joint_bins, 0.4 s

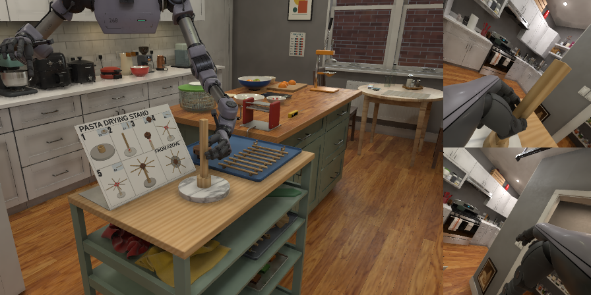R joints -22 48 135 -7 -40 60, 470 -346 450, 62 9 -78, 79 -9 61, 96, tips 15 -12 123, 26 105 124, 5 106 125, -16 106 122, -40 102 103. L joints 26 14 42 107 -33 -28, 644 242 147, 44 -83 -34, -88 -47 -1, 20, tips 16 -29 124, 22 -63 126, 5 -63 125, -12 -43 55, -28 -40 51. Torso joints 759. Base. Camera 1795 48 592, -92 20 -34, 21 98 0

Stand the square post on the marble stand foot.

128 128 128 128 128 128 255 128 128 128 128 128 128 128 128 128 128 128 128 128 128 128 117 134 149 119 129 146 71 128 133 128 129 123 128 128 124 128 128 128 129 128 128 128 128 128 128 128
